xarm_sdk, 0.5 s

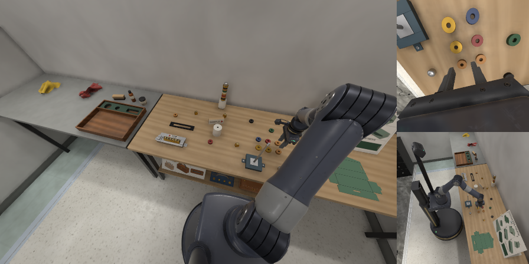R 528 -201 89, 0 1 -100, 100 -2 0, 40. Base. Camera 13 170 745, 58 14 -80, 24 -97 0
arm.set_servo_cartesian([528.2, -201.1, 88.9, -179.8, -0.3, 88.9])
arm.set_gripper_position(309)
base.move(0.0, 0.0, 0.0)

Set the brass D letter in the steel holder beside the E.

arm.set_servo_cartesian([545.6, -333.0, 82.3, -179.9, 0.1, 88.9])
base.move(0.0, -0.1, 0.0)
